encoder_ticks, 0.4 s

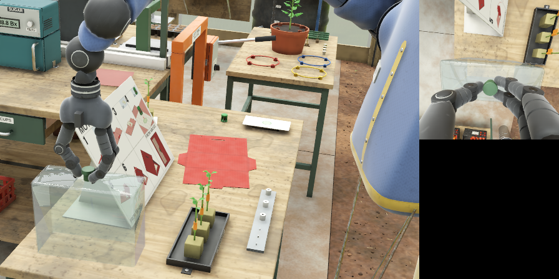R joints 117 -1 -124 86 -57 29 4, 795 155 247, 0 0 -100, -99 12 0, 18, tips 0 -22 177, 15 19 178, -15 19 178. Torso joints 784. Base. Camera 507 1308 879, 2 -91 -42, -100 -5 7
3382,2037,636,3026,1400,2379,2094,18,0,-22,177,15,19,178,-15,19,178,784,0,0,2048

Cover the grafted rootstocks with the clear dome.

3384,2037,637,3024,1397,2383,2092,3,0,-11,173,15,11,176,-15,12,176,784,0,0,2048
